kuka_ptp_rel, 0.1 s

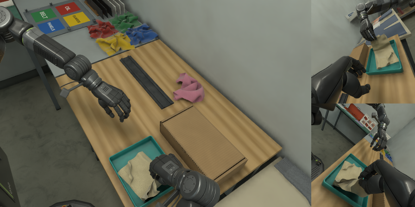R joints 62 49 -41 92 111 -87 -57, 462 -204 116, -1 20 -98, -6 98 20, 0, tips 17 46 122, 23 56 126, 4 50 124, -13 48 122, -27 49 109. L joints 124 46 -125 116 107 -20 -4, 458 68 139, 12 -22 -97, -45 86 -25, 34, tips 15 -22 124, 21 -71 126, 4 -72 125, -13 -72 122, -27 -73 109. Torso joints 258. Base. Camera 282 -465 841, 36 55 -76, 84 -54 0

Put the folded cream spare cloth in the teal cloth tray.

R: PTP_REL {A1 0.79, A2 -0.55, A3 -0.73, A4 0.79, A5 -1.07, A6 -0.38, A7 1.16}
L: GRIP(34.7)
